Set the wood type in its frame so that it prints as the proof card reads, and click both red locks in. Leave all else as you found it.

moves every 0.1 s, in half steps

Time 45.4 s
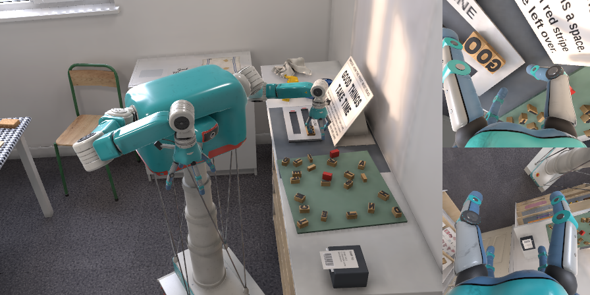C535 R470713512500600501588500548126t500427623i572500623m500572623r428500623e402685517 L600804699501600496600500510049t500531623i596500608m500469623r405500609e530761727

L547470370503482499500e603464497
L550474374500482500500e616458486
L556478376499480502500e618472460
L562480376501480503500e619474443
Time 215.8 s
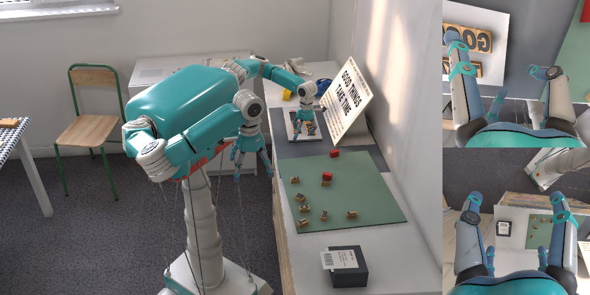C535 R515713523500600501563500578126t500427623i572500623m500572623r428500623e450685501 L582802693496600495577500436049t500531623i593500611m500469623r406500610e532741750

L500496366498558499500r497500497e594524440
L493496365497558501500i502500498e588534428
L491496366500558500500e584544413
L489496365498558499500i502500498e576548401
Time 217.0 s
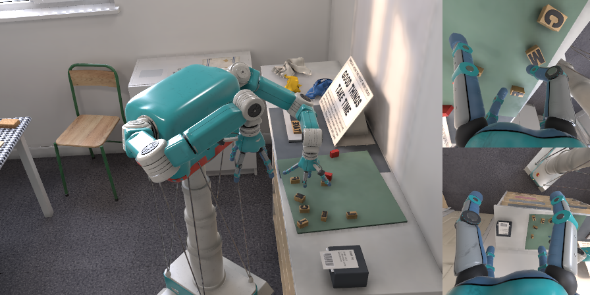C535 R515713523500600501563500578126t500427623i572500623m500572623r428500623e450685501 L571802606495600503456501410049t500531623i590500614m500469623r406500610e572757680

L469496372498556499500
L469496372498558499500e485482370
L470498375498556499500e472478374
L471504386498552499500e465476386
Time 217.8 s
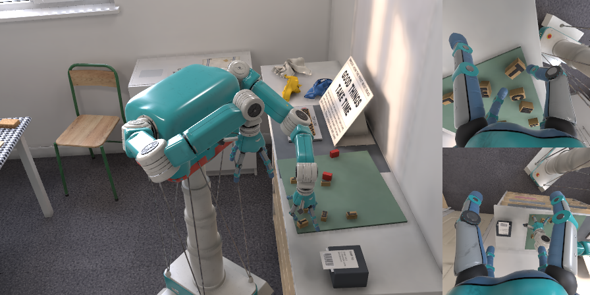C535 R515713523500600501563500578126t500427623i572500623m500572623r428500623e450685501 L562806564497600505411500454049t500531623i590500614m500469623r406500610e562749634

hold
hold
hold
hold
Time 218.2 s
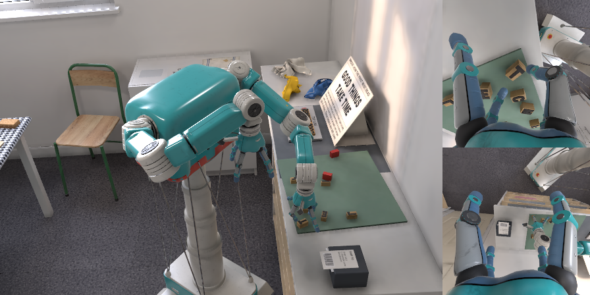C535 R515713523500600501563500578126t500427623i572500623m500572623r428500623e450685501 L562807564498600505411500454049t500531623i590500614m500469623r406500610e561749634

hold
hold
L498498504
hold
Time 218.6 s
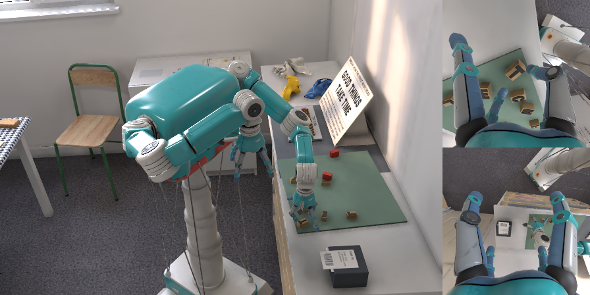C535 R515713523500600501563500578126t500427623i572500623m500572623r428500623e450685501 L562807564498600505411500454049t500531623i590500614m500469623r406500610e561749634

hold
L497496501
L497498501
L499508502500504500500
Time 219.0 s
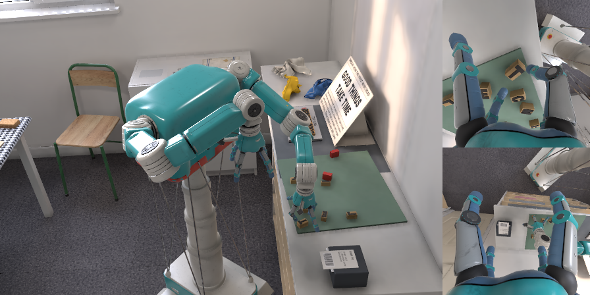C535 R515713523500600501563500578126t500427623i572500623m500572623r428500623e450685501 L562807565498600505411500454049t500531623i590500614m500469623r406500610e562749634

L500520504500508500500
L500526504
L501526503500504500500t500496500i506500495m500504500r498500498
L499520502t500495500m500505500
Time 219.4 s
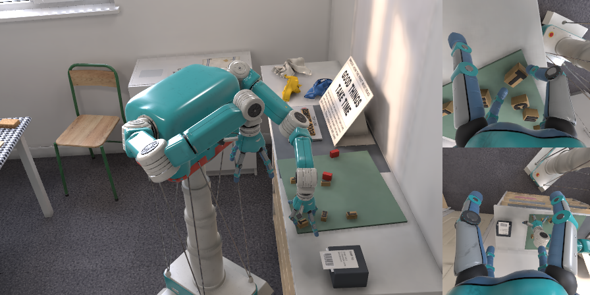C535 R515713523500600501563500578126t500427623i572500623m500572623r428500623e450685501 L562813565498600505409500458046t500529623i592500613m500470623r406500610e560751634

L497512501t500495500m500505500
Lt500495500m500505500
Lt500495500m500505500
Lt500495500i501500499m500505500
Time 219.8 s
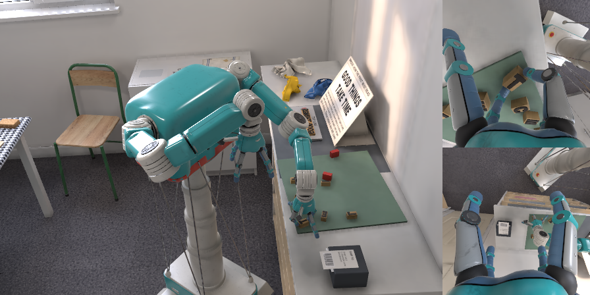C535 R515713523500600501563500578126t500427623i572500623m500572623r428500623e450685501 L562814565498600505409500458036t500524623i596500609m500475624r406500611e560752634

L499496502t500499499m500502499
L499486502t500498499i499500501m500504498r499500499
L499476502
L500464500t500496499i498500501m500505499r501500500
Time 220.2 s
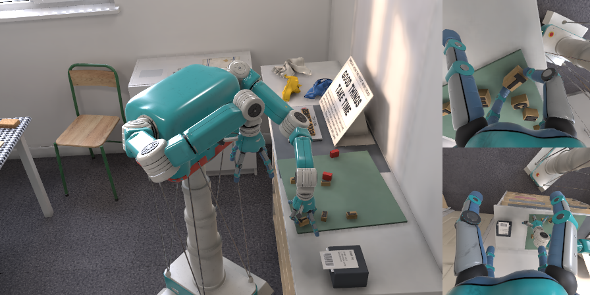C535 R515713523500600501563500578126t500427623i572500623m500572623r428500623e450685501 L562811565498600505409500458035t500524623i595500610m500475623r407500612e560751634

L500460500i498500501
L499466502
L497476501i497500502
hold
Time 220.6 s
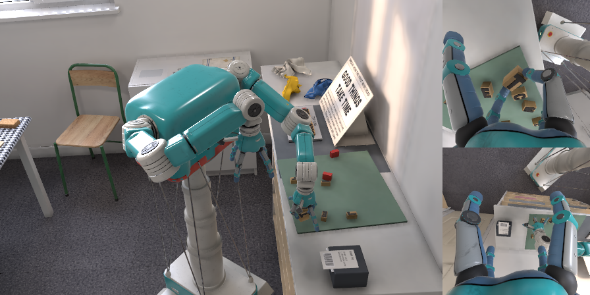C535 R515713523500600501563500578126t500427623i572500623m500572623r428500623e450685501 L562805565498600505409500458035t500523623i592500612m500475624r411500614e562748635

L500494500
hold
hold
L500486515500498500500
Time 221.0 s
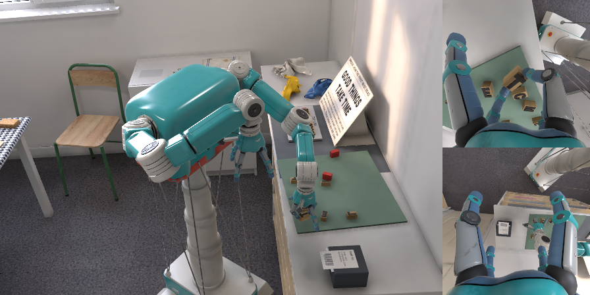C535 R515713523500600501563500578126t500427623i572500623m500572623r428500623e450685501 L562805565498600505409500458035t500523623i590500613m500475624r411500614e563748635

L506474533500494500500
L513476562499488502500e531516561
L518484588498482504500
L522490609498476504500
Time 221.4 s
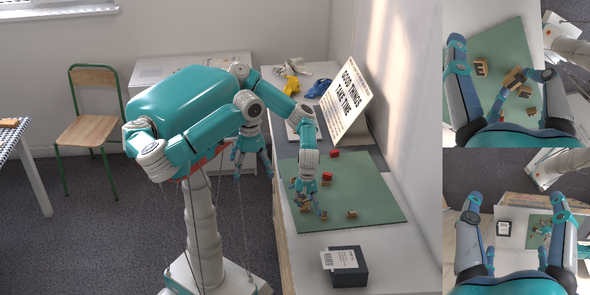C535 R515713523500600501563500578126t500427623i572500623m500572623r428500623e450685501 L565801580496600504414498449035t500523623i590500613m500475624r411500614e569751648

L525494621498472504500
L526498626498466504500
L525498627498462504500e508514631
L525498627498458504500
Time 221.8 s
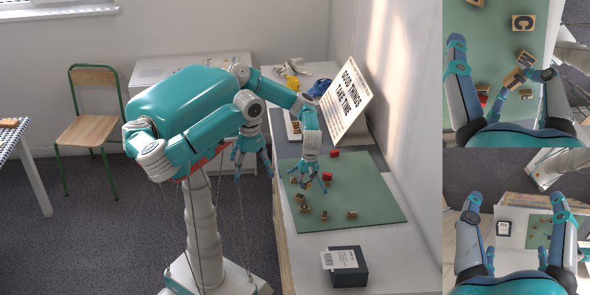C535 R515713523500600501563500578126t500427623i572500623m500572623r428500623e450685501 L571801608493600500431495428035t500523623i590500613m500475624r411500614e574754676

L525498627498456504500
L523498627498452504500
L521498628498448504500
L521496628497444501500
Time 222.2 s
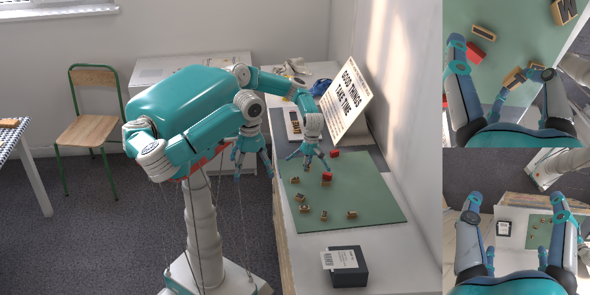C535 R515713523500600501563500578126t500427623i572500623m500572623r428500623e450685501 L576801636491600495463492407035t500523623i590500613m500475624r411500614e570751706

L519496627497442501500e451456627
L516498628497440503500
L515498625497438501500
L512496618497440501500
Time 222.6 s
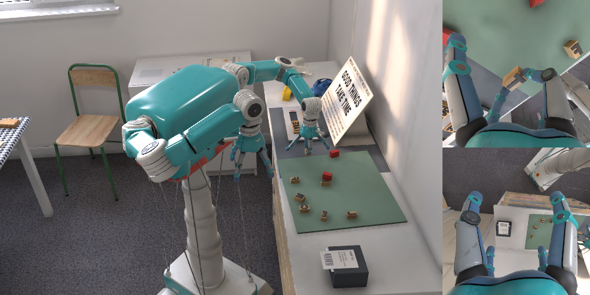C535 R515713523500600501563500578126t500427623i572500623m500572623r428500623e450685501 L580801663494599489509490401035t500523623i590500613m500475624r411500614e558738733

L509498610497442501500
L506498604498446499500e451410555
L503498597498450499500e450420547
L500498593498452499500e434472544
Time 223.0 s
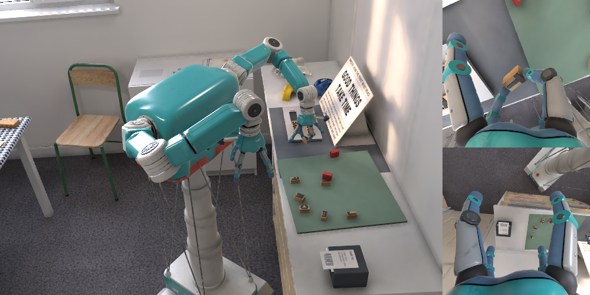C535 R515713523500600501563500578126t500427623i572500623m500572623r428500623e450685501 L582801685500599485547487413035t500523623i590500613m500475624r411500614e547719747

L499498606498444499500e402518554
L499498623498436499500e390524552
L495498632499434497500e384532540
L494496630500436496500e376558527
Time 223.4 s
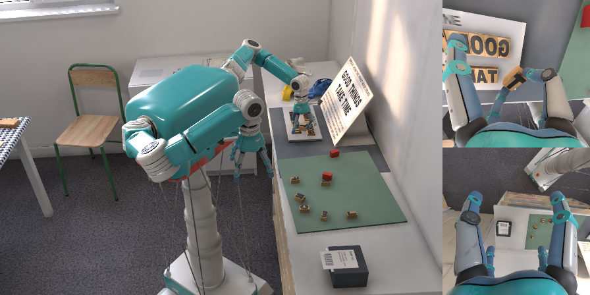C535 R515713523500600501563500578126t500427623i572500623m500572623r428500623e450685501 L582801711508599485582485444035t500523623i590500613m500475624r411500614e523724757

L490502628501436498500e380582508
L484508628501438498500e397582492
L482516616499444497500e423556487
L483522599499452497500e446530490
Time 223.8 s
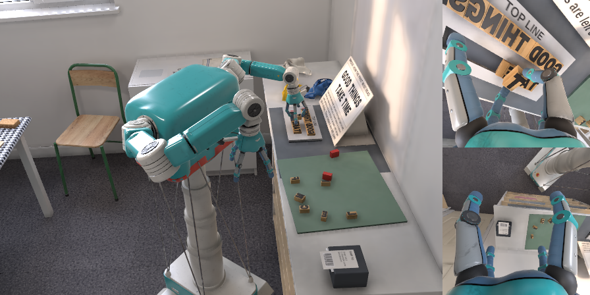C535 R515713523500600501563500578126t500427623i572500623m500572623r428500623e450685501 L579804737516598489597483486035t500523623i590500613m500475624r411500614e501740757

L486518570501466498500
L490512544503478499500
L495506522503490499500
hold
